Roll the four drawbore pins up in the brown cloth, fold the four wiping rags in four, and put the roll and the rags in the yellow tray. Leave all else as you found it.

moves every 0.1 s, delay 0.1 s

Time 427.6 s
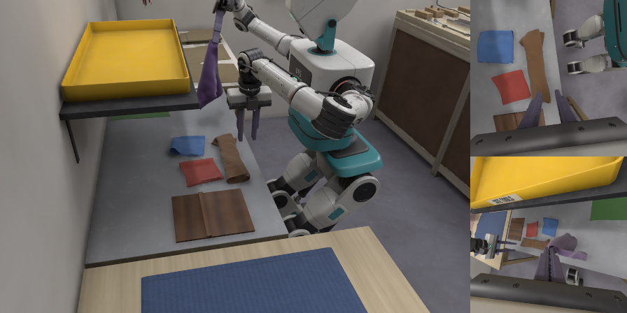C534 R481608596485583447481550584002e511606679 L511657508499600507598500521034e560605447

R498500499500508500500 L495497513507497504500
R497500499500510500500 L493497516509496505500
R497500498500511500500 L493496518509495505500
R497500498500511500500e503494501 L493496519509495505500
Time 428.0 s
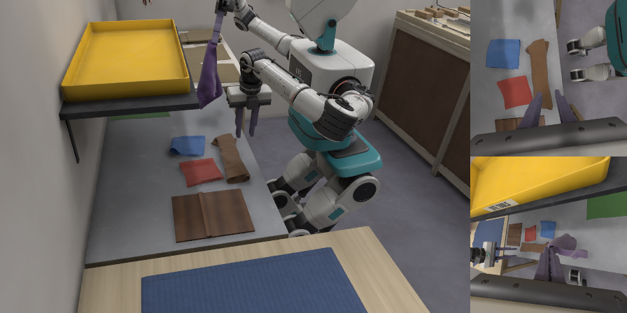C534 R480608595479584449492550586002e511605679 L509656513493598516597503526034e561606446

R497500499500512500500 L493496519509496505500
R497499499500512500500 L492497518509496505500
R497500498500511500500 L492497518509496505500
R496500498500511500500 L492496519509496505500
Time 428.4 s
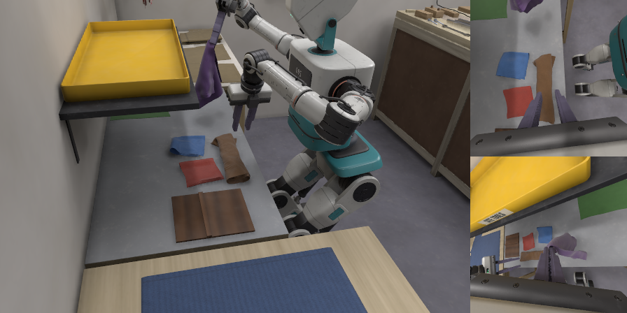C534 R479608595471584454505550587002e512602679 L506655520485595527595506532034e562608445

R497500498500511500500 L492496519510496505500
R497500499500511500500 L493496519510495505500e505503497
R496500499500512500500 L493497518509495506500e504502498
R496500499500512500500 L492497519509496506500e503503498
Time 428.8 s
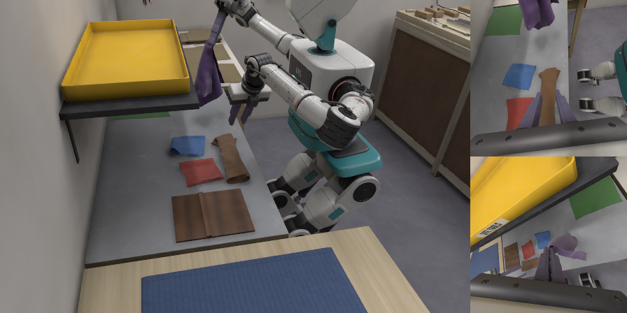C534 R478608594464584459520550585002e512600677 L502653528476589538592508539034e563610444

R497500499500511500500 L492497519509496505500
R497500499500511500500 L492497519509496505500
R497500499500511500500 L492496520509496505500
R497500498500511500500 L492497520509496505500
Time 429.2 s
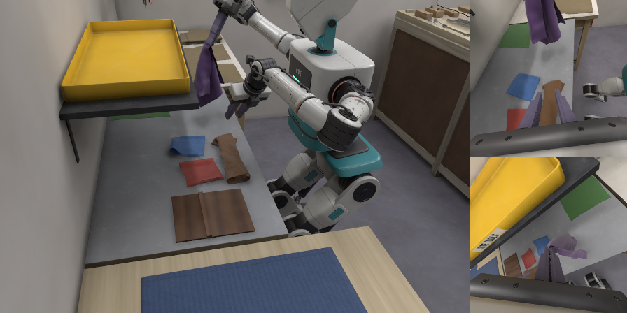C534 R476608594456584467536550579002e511597675 L498652538465580549588509547034e563611443

R496500499500512500500 L492498519509496505500
R497500499500512500500 L491498519510495506500
R497500498500511500500e503488495 L492497520510495506500
R497500498500511500500e507484496 L492497520509496505497
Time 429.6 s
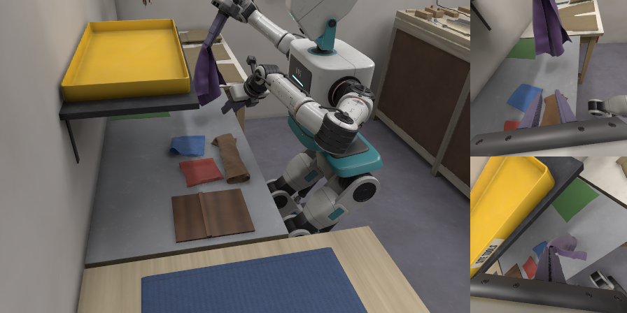C534 R474608593451584475549550571002e510594671 L495651546456570556583509554034e562614444

R497499499500511500500 L492497520509496505500
R496500499500511501500 L491498520509496505500
R496500498500511500500e502488492 L491497520509496505500
R497500499500512500500e506484492 L492497520509495505500
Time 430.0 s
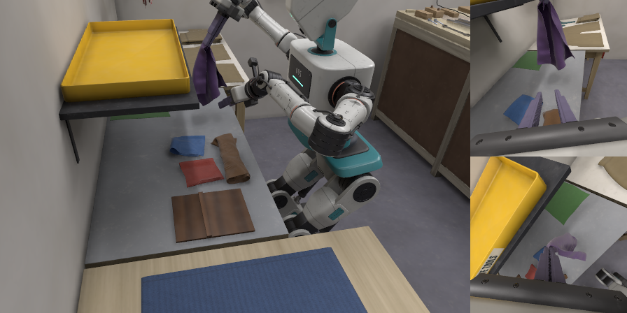C534 R473608592448584483559550563002e511589668 L492650554448559561580508560033e558616445

R497499499500512500500 L492497520509495506500
R497500498500511500500e504487491 L492497520509496506500
R496500498500511500500e508483491 L491497520509496505500
R497500499499511501500e508484491 L491496520509496505500
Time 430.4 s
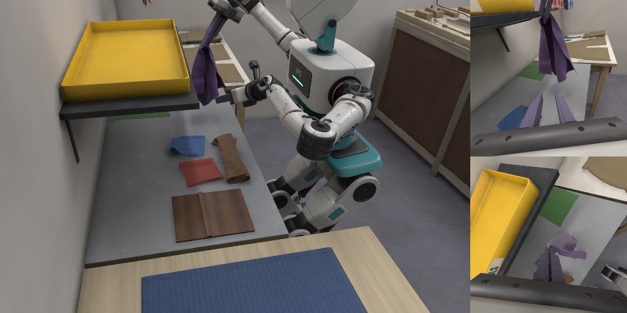C534 R472608592446584492570550552002e513582664 L488648563439546565575506566031e551623449

R497500498499511501500 L491497520509495506500
R497500498500511500500e505487488 L491497520509495506500
R498500499500509500500 L493497516507497504500
R499499499500506500500e506491493 L496497510505498503500
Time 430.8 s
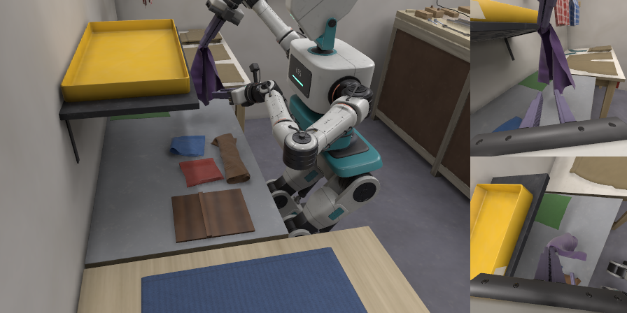C534 R470608591445584503578550537002e516576660 L483647573431531566569501572031e543635456

R499500500 L498499505
hold
hold
hold
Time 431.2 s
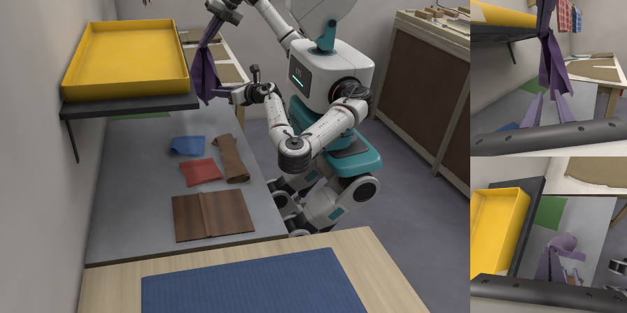C534 R470608591445584506580550533002e517574658 L482646576429526566568500573031e541639458

hold
hold
hold
hold
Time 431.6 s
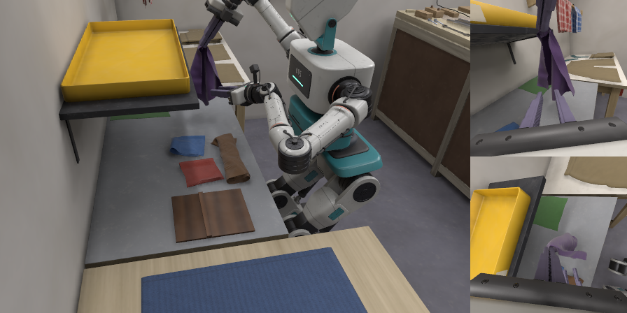C534 R470608591445584505580550533002e517574658 L482646576429526566568500573031e541639458

hold
R500500500500501500500
hold
hold
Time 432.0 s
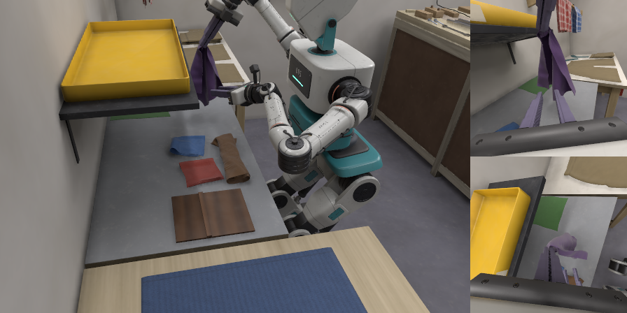C534 R470608591445584506580550533002e517574658 L482646576429526566568500573031e541639458

hold
hold
hold
hold
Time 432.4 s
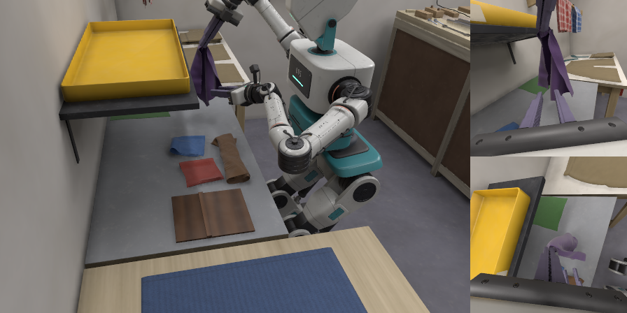C534 R470608591445584506580550533002e517574658 L482646576429526566568500573031e541639458

hold
hold
hold
hold
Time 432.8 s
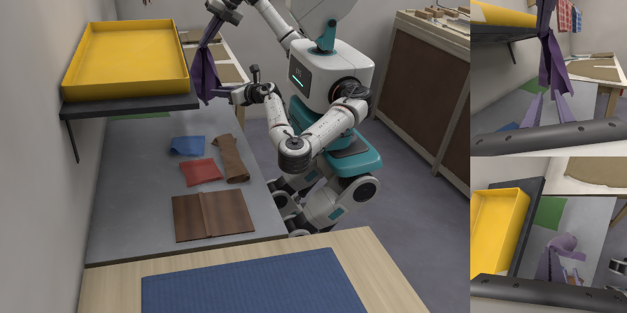C534 R470608591445584506580550533002e517574658 L482646576429526566568500573031e541639458

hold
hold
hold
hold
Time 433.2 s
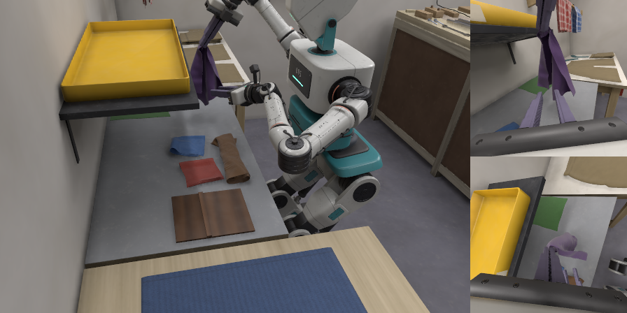C534 R470608591445584506580550533002e517574658 L482646576429526566568500573031e541639458

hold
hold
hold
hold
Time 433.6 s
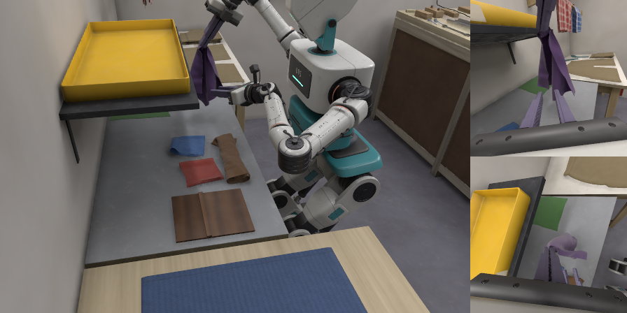C534 R470608591445584506580550533002e517574658 L482646576429526566568500573031e541639458

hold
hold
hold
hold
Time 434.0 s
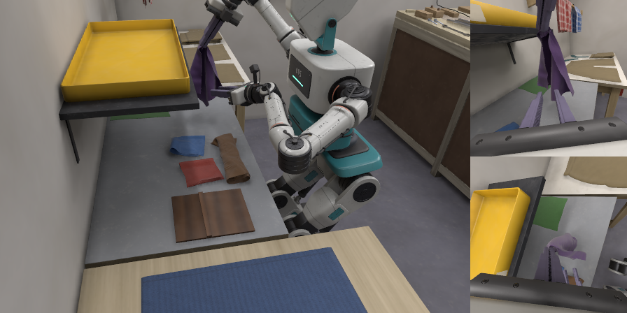C534 R470608591445584506580550533002e517574658 L482646576429526566568500573031e541639458

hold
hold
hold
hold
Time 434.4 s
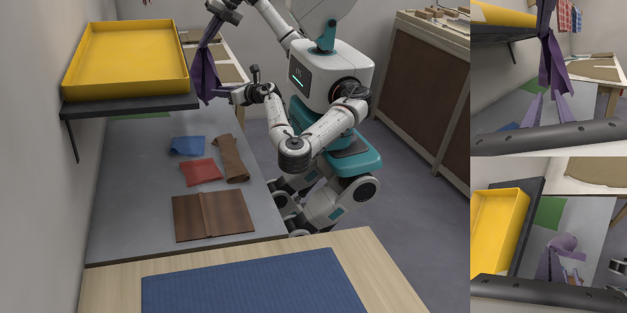C534 R470608591445584506580550533002e517574658 L482646576429526566568500573031e541639458

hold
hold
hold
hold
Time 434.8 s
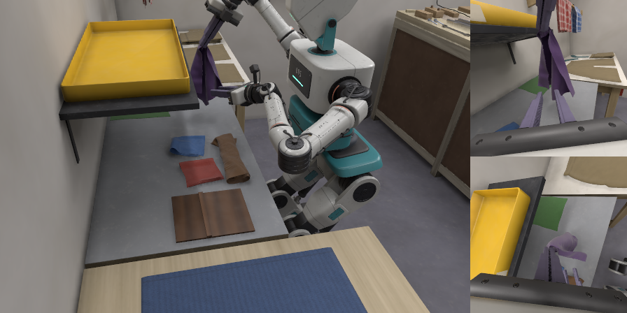C534 R470608591445584506580550533002e517574658 L482646576429526566568500573031e541639458

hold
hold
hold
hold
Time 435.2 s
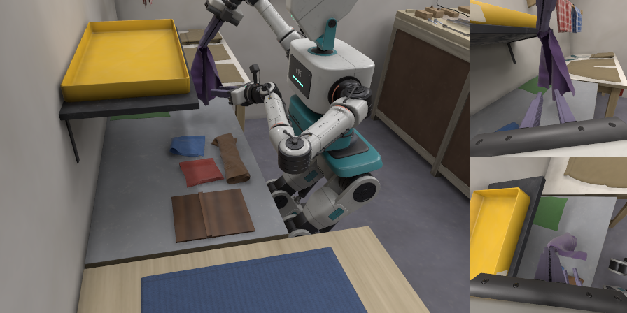C534 R470608591445584506580550533002e517574658 L482646576429526566568500573031e541639458

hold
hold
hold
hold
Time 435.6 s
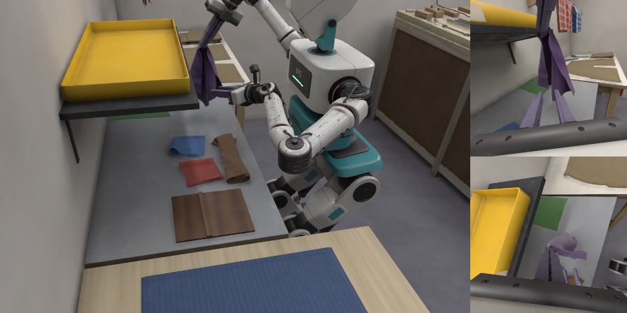C534 R470608591445584506580550533002e517574658 L482646576429526566568500573031e541639458

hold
L496501501501501500500
L492502502501502501497e501499498
L489504503501503501500
